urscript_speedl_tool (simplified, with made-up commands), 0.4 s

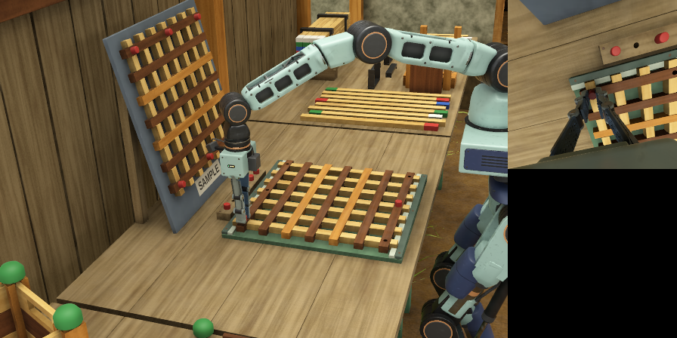R -73 818 1502, 0 100 1, 35 -1 94, 16. Base. Camera 873, -2 42 91, 100 6 0

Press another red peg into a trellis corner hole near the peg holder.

speedl(in_tool([0.000, 0.000, 0.014, 0.00, 0.00, 0.00]), a=5)
rq_move(203)
set_base([0.000, 0.000, 0.000])
